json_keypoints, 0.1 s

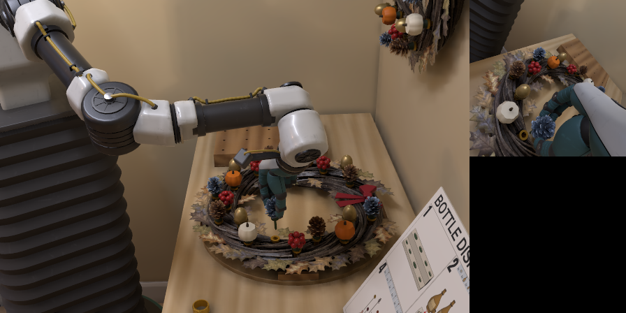R 333 -551 105, 0 0 -100, 18 98 0, 27, tips 15 25 124, 24 67 126, 7 68 126, -10 43 56, -22 42 51. Base. Camera -140 -1354 721, 39 79 -47, 88 -47 -6
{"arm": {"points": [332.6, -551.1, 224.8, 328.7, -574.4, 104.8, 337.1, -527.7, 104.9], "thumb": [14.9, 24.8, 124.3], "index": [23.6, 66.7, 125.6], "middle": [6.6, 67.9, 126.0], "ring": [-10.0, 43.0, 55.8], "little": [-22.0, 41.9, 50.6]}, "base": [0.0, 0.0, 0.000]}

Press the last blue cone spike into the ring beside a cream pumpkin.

{"arm": {"points": [332.7, -550.9, 224.8, 330.2, -566.7, 104.8, 335.9, -535.1, 104.9], "thumb": [15.1, 37.9, 121.3], "index": [22.6, 61.6, 124.2], "middle": [6.5, 60.7, 123.9], "ring": [-10.1, 43.2, 55.7], "little": [-21.5, 41.6, 50.9]}}
